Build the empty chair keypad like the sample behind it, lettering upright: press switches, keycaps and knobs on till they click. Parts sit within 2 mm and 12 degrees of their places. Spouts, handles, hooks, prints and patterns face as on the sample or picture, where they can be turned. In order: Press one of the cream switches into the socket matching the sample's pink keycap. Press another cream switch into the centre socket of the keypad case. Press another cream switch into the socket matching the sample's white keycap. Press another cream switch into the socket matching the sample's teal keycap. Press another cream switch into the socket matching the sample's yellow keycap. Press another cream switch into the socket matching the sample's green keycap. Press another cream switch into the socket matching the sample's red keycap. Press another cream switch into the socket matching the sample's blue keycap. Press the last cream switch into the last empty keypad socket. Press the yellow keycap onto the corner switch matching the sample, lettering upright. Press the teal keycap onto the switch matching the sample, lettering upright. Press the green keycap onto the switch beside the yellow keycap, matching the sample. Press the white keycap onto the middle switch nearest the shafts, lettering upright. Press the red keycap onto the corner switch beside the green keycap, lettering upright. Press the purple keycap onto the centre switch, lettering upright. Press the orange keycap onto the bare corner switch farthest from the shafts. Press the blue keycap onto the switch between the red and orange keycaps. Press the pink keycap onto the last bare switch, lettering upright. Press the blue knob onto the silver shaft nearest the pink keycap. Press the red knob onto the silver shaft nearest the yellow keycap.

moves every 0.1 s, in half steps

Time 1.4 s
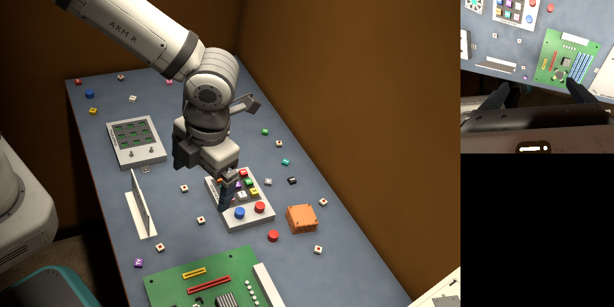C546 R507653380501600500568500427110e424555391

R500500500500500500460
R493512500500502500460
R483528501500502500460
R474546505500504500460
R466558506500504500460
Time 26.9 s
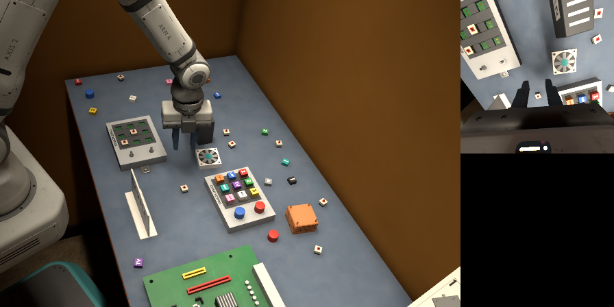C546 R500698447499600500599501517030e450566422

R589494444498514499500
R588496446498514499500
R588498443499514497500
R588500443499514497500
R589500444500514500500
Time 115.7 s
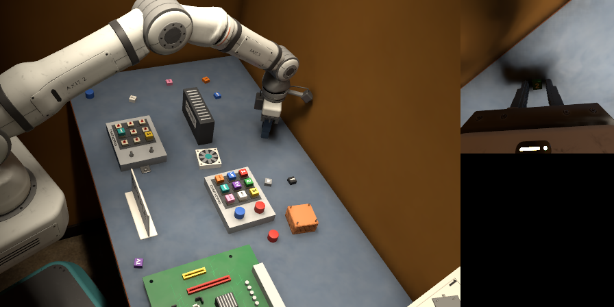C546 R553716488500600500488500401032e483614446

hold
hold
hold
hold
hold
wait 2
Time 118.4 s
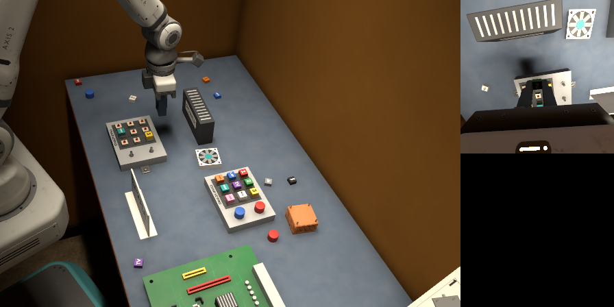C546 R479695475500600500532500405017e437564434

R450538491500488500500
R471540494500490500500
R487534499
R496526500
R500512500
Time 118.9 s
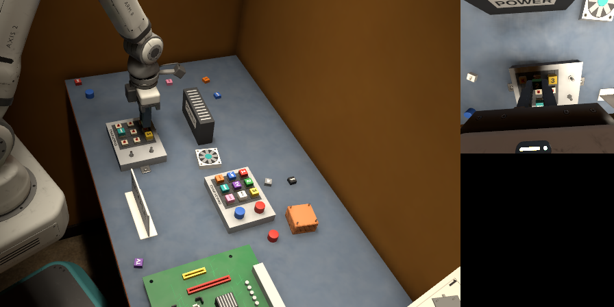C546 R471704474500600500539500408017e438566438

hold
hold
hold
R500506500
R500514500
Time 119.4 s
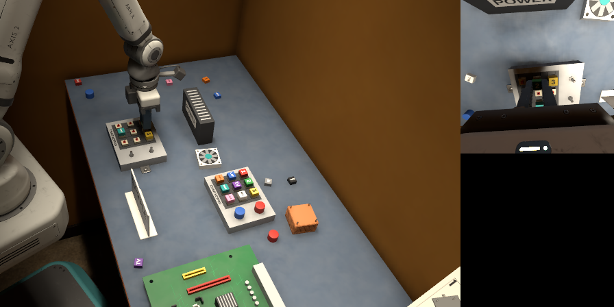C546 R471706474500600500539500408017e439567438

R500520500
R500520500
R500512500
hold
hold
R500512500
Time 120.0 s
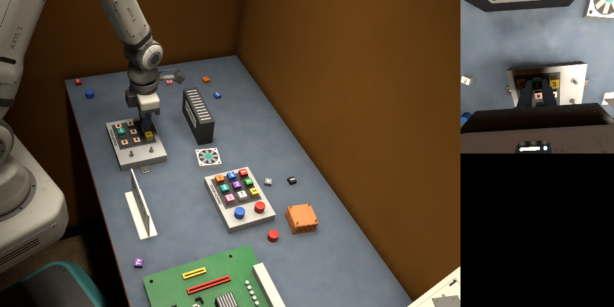C546 R471708473500600500539500408017e440568440

R500518500
R500522500
R500526500
R500528500499500502500
hold
hold
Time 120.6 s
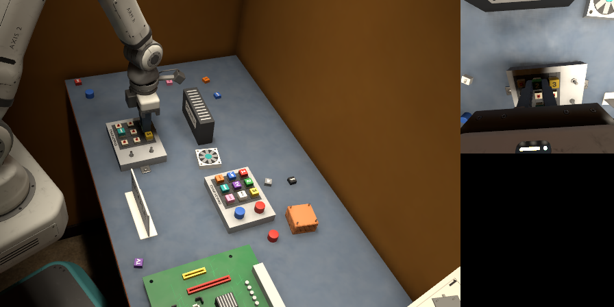C546 R471708473501600500539500408017e441569440

R500512500
R500500500
R500498500
hold
hold
R500498500500500500510
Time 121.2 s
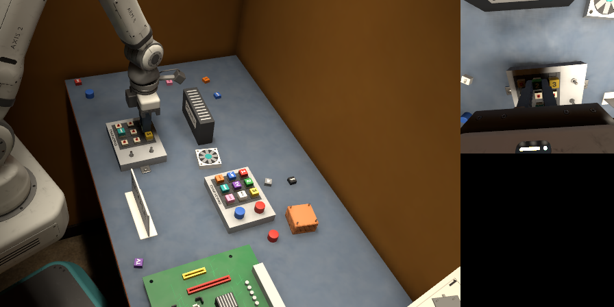C546 R471708473500600500539500408017e440568440

R500498500500500500507
hold
hold
R500492500
R500480500
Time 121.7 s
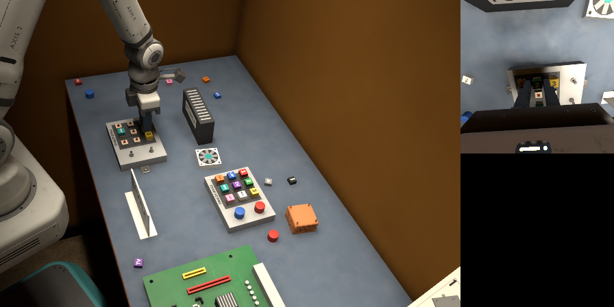C546 R471707474500600500539500408024e440568440

R497470505500494500500
R495464516500484500500
R489472538500474500508
R481490559500464500500
R477508577500452500500
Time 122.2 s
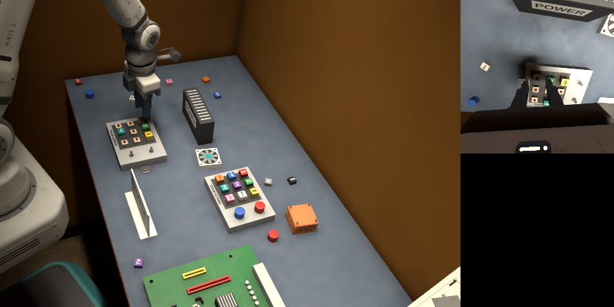C546 R468701483500600500559500419032e435566439

R474520587500442500500
R473524589502436501500
R473526589501436503500
R476524583500442500500
R477520577500450500500
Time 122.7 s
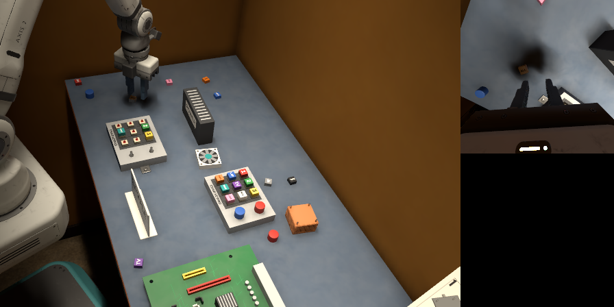C546 R461707507500600499593499463032e434575455

R480514565502462501500
R484510551502472501500
R490506532502482501500
R496502514
hold
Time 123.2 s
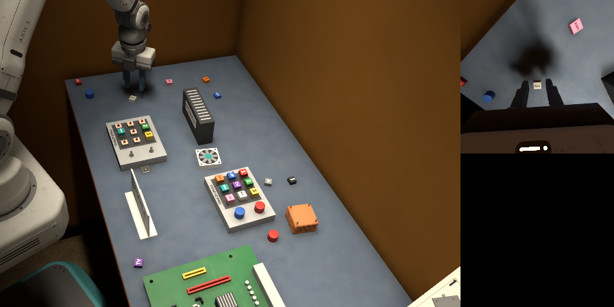C546 R458709516500600500598500481032e433579462

hold
R496510484
R492520470
R494528475
R496532491
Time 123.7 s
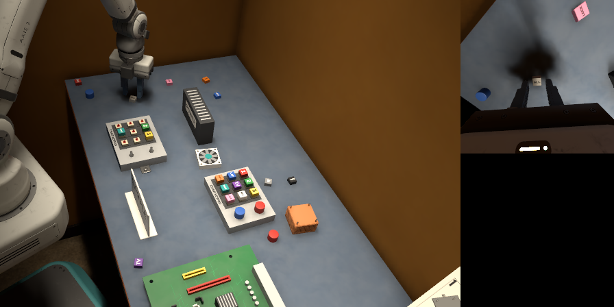C546 R457713512500600500598500481032e433580462

R498528499
R500516500
hold
R500502500
R500500500500502500468
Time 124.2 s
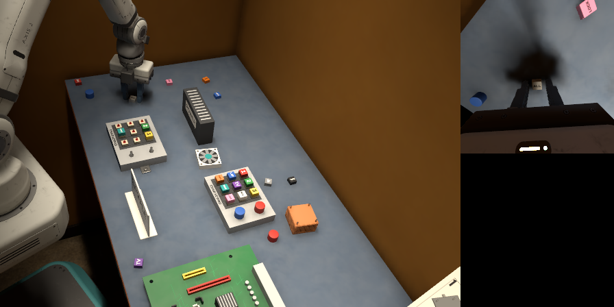C546 R457717512500600500598500481032e434582464

hold
hold
hold
hold
hold
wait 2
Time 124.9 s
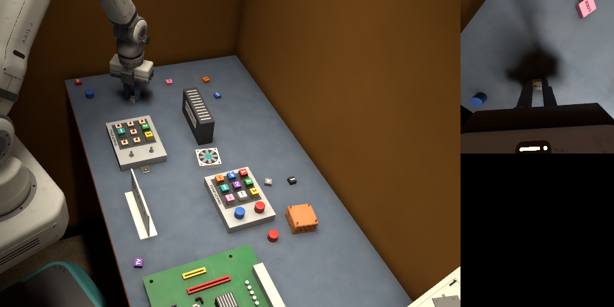C546 R457717512500600500598500480017e434582464

R500486500
R499472497
R502464480500510500500
R506464462498520499500
R513466440498532499500
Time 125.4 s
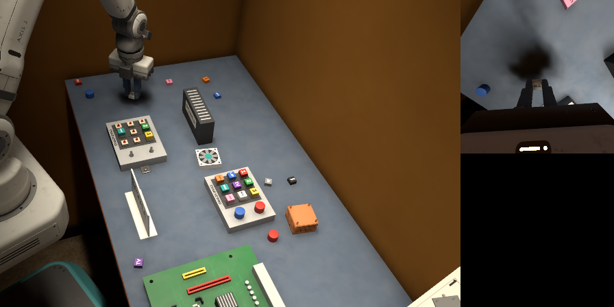C546 R458709506500600500595500470017e433577458

R516468423500542500500
R519470409500554500500
R521472403500562500500
R520476400498562499500
R520480400498560499500
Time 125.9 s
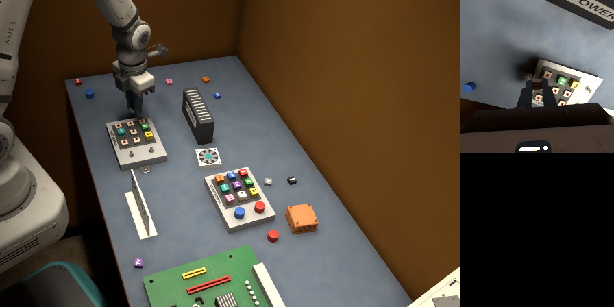C546 R463702481500600500568500426017e433566442

R518486408498554499500
R514494418500544500500
R513504435500532500500
R510512452497524501500
R506518474497512501500
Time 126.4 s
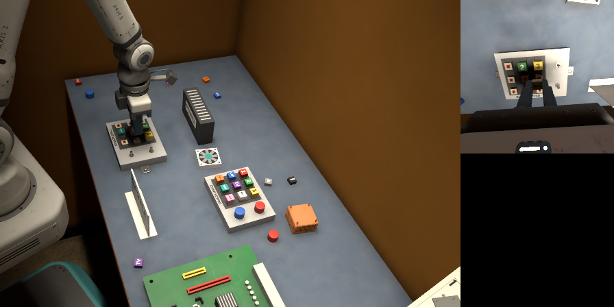C546 R467702463500600500539500408017e435562431

R502520492500504500500
R500514500
hold
hold
hold
R500506500
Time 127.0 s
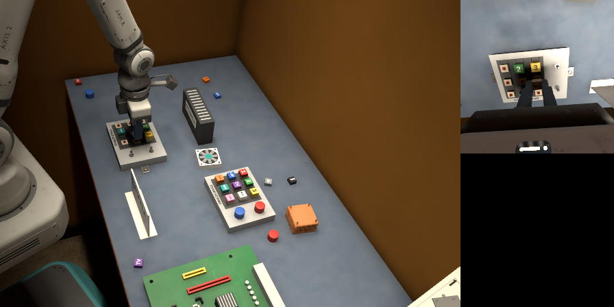C546 R467705463500600500539500408017e437564433

R500512500
R500518500
R500520500
R500514500
hold
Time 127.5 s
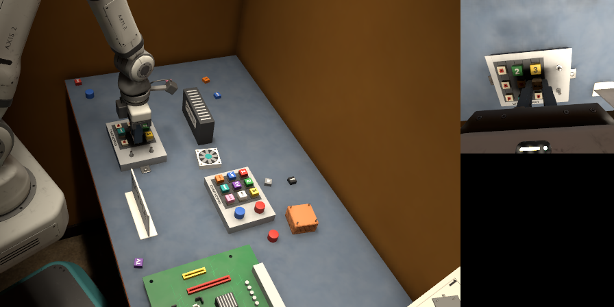C546 R467708463500600500539500408017e439566435

R500506500
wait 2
R500510500
R500516500
R500520500
R500524500
hold
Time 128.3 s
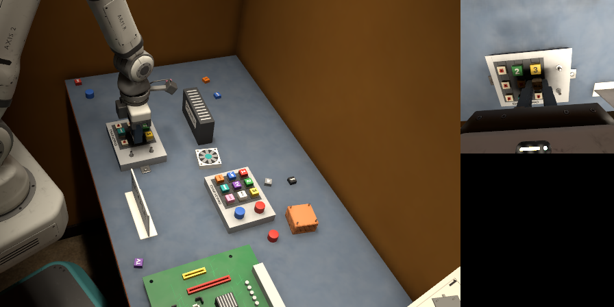C546 R467708463500600500539500408017e439566435

hold
R500512500
R500500500
R500498500
hold
hold
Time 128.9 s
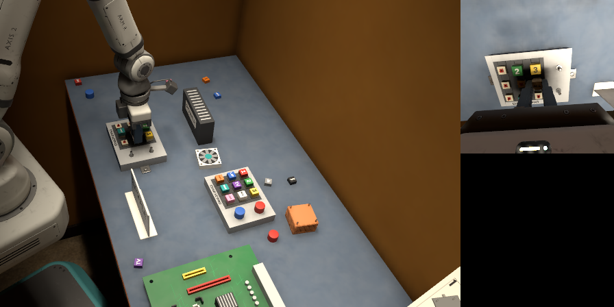C546 R467708463500600500539500408017e439566435

R500498500500500500510
R500498500500500500506
hold
hold
R500492500
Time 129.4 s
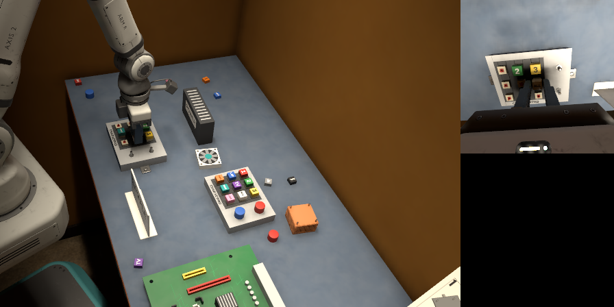C546 R467708463500600500539500408023e439565435

R500480500
R493474508500494500500
R481476521501486498500
R468482539501474498509
R454488554501464498500
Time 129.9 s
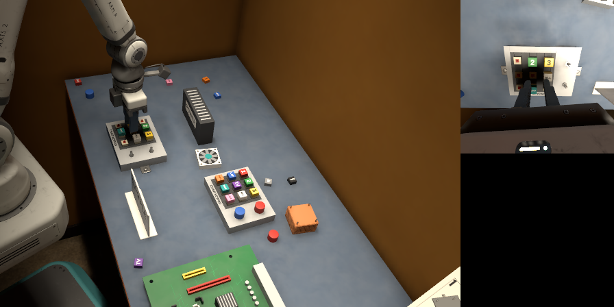C546 R462702469501600501551500414023e433563433

R446496568502454497500
R440500574502446497500
R436502576504440498500
R435504578505438499500
R435506578505436499500
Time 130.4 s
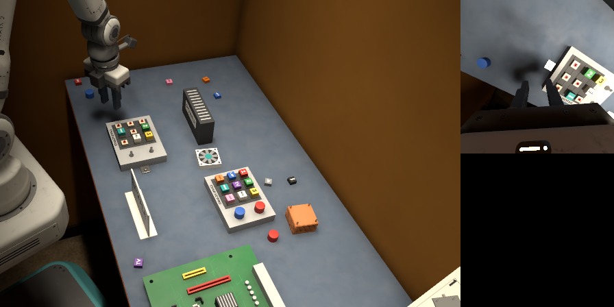C546 R445702489503600504588500452032e424564442

R437506579504438500500
R435506578504438500500
R436508576504438500500
R436506576506438501500
R438506577506440501500
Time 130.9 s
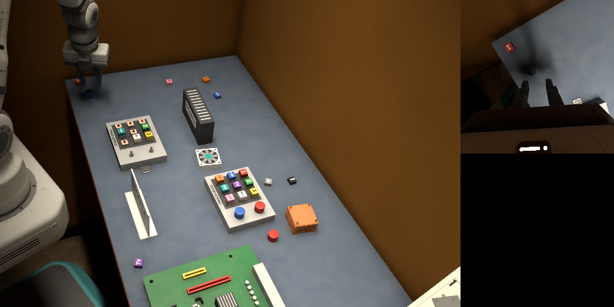C546 R427704510499600509600500509032e417568453

R440506574506444501500
R445504565503452502500
R454502554503464502500
R464502544503474502500
R476500528502484501500
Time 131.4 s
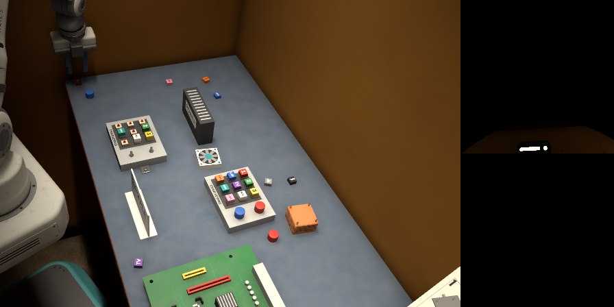C546 R415705525495599511590500543032e411574461

R490500513
hold
R501500498
hold
R500512500
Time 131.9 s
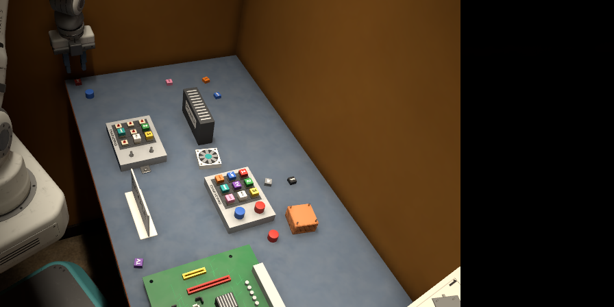C546 R414705526495599511590500544032e410574462

R500536500500504500500
R500548500500506500500
R501544498
R501532498
R500522500
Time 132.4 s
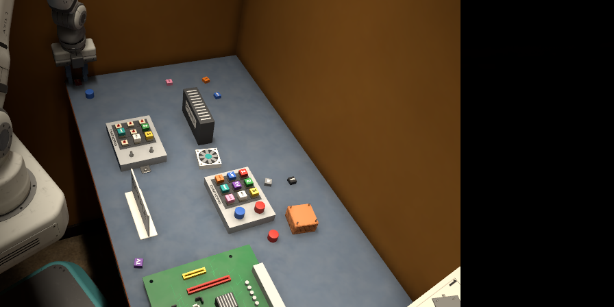C546 R414715526495599511591500542032e411580468

R500512500
hold
hold
R500498500500500500468
hold
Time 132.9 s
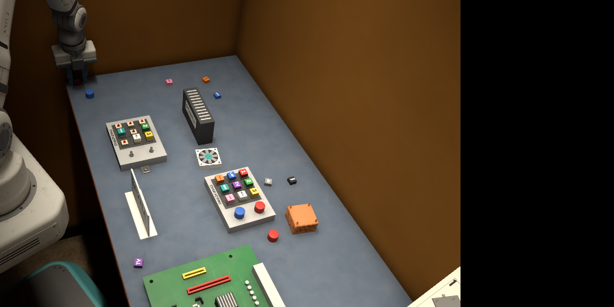C546 R414716526495599511591500542024e411581469

R500500500
hold
hold
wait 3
R500486500
R503474499
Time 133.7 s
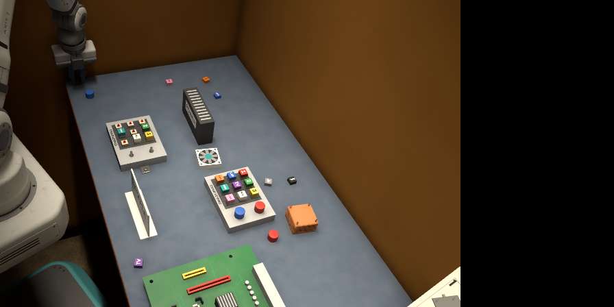C546 R414715526495599511591500542017e411580468

R514468488500490500500
R530468474500478500500
R547470460500466500500
R559472451500456500500
R567476442499444502500
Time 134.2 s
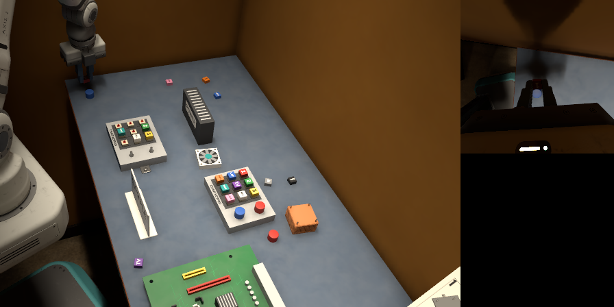C546 R424707518493599510578500562017e417573460

R572478438499436502500
R575480437500432500500
R576482436500430500500
R576484436498430499500
R576488436498430499500
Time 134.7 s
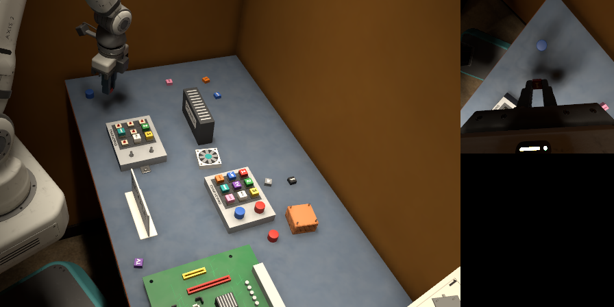C546 R444702501488599503527500596017e427569450

R575488437500430500500
R575490437500434500500
R570494442501444498500
R561500448501452498500
R548506459498464499500
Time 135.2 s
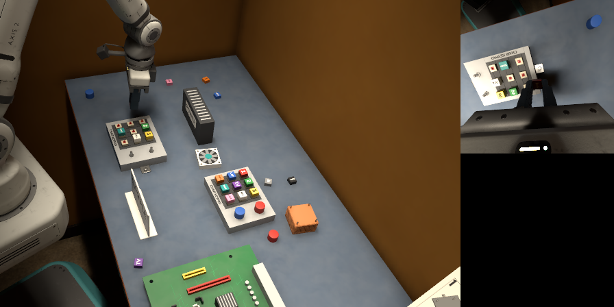C546 R463700485488599497472499596017e436568442

R536514470498476499500
R521518485500486500500
R506520494
R500512500
hold
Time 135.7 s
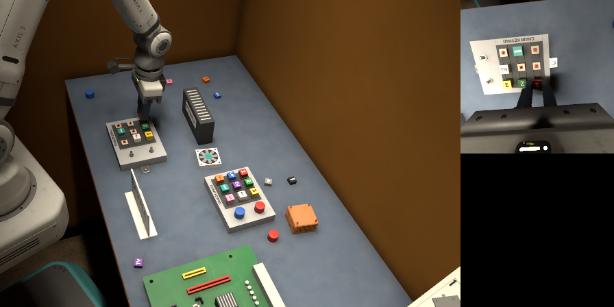C546 R468704481489599495461500592017e440570443

hold
hold
R497508501
R497514501
R500518500
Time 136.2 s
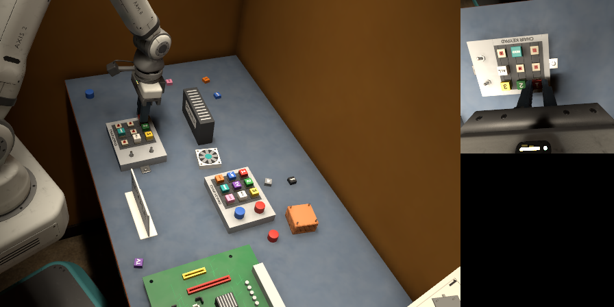C546 R468706481489599495461500592017e441571444

R502520501
R500514500
hold
hold
R500512500
R500516500
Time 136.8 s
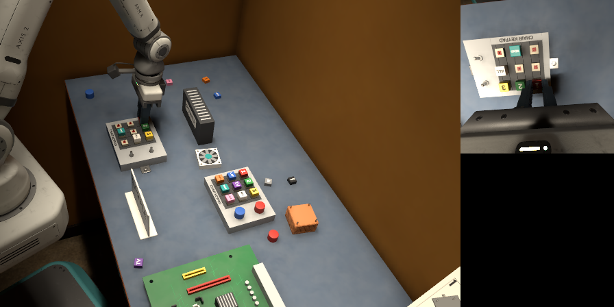C546 R468708481489599496461500592017e442572445

R500522500
R500526500
hold
hold
R498512499
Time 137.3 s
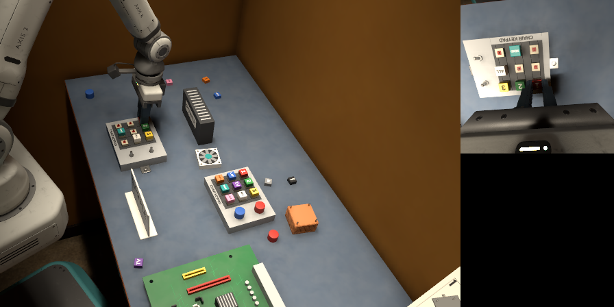C546 R468708481488599496461500592017e442572445

R500500500
R500498500
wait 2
R500496500500500500510
R500496500500500500507
hold
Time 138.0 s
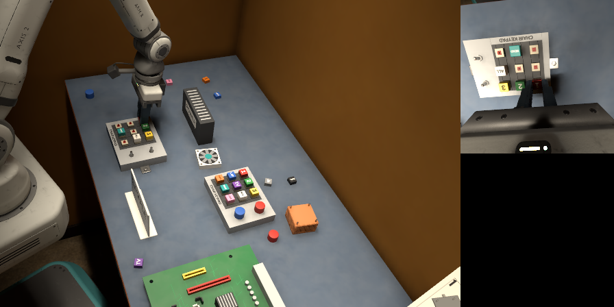C546 R468708481489599495461500592020e442572445

hold
R500494500
R500482500
R500470488500506500500
R502464473501514498500
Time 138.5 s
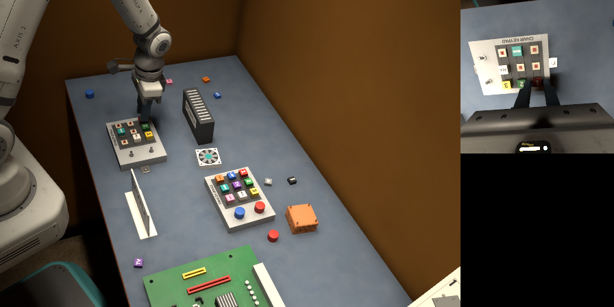C546 R468704480489599496462500593024e440569442

R505464452501526498508
R508466432499538497500
R509470415499548497500
R511472404499558497500
R512476398499564497500
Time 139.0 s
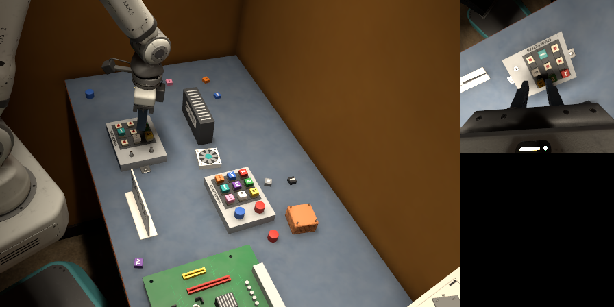C546 R470695461490600500500500600032e435561426

R510480397498564496500
R510484397496566495500
R511486395496566495500
R513488396498566496500
R514490394496566495500
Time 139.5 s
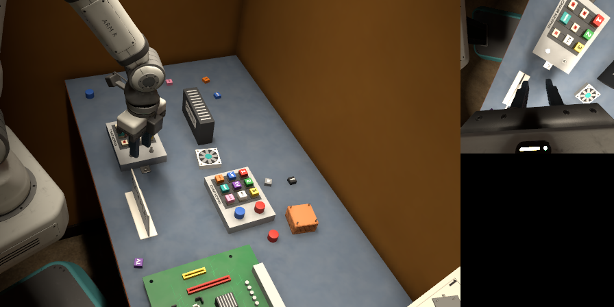C546 R473691433495600504558499582032e428556410

R516492395495564497500
R520494396495564497500
R522498397495566497500
R516502395494564499500
R510508394494558499500
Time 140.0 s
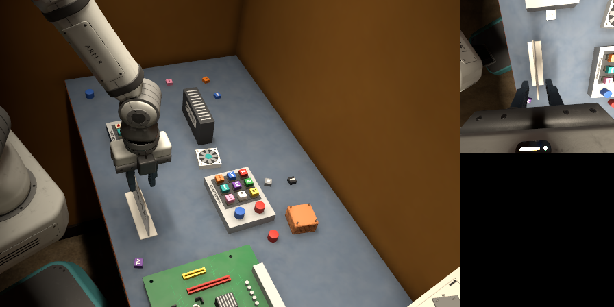C546 R478690405499600503594500534032e426554400

R505514394496550500500
R505526403496538500500
R507544418496528500500
R507558446497518501500
R505566475
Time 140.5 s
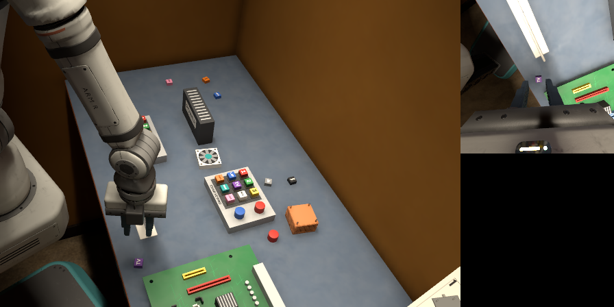C546 R479699382500600501600500501032e437558391

R503562495
R500548500
R500528500
hold
R500502500
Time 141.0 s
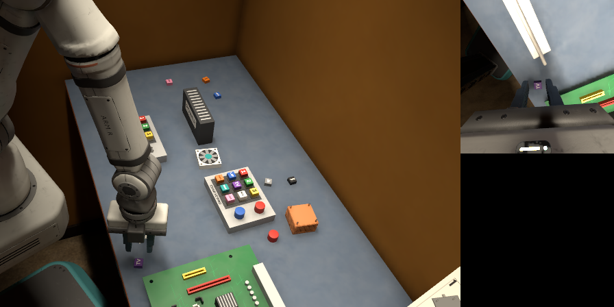C546 R479709381500600500600500501032e449563388

hold
hold
R500508484
R501520468500498500500
R500530472
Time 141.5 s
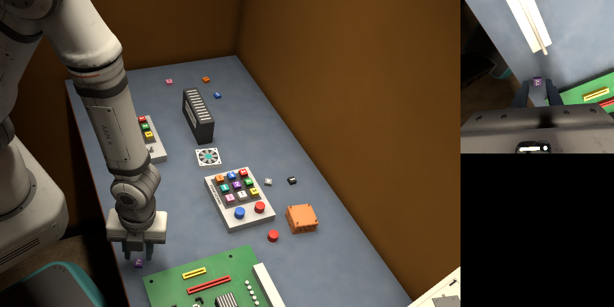C546 R479712377500600500600500502032e451565386

R501532491
R499524502
R500516500
R498508499
R500502500
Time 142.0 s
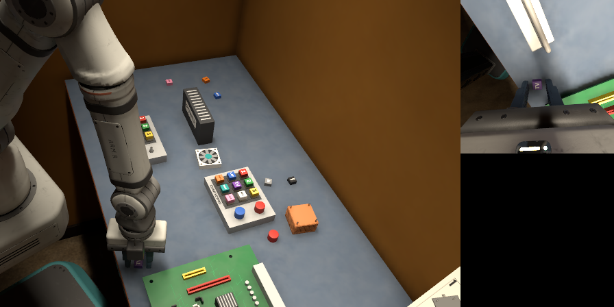C546 R479717377500600500600500502032e457569383

hold
R500500500500500500468
R500500500
hold
hold
hold
